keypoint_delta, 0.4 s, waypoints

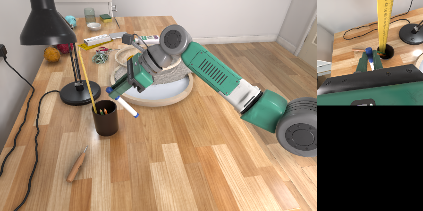R -113 378 513, -75 65 -10, -13 0 99, 16. Camera 585, 2 64 77, 100 -4 0

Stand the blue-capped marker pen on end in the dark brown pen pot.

R504522550445390513450390480
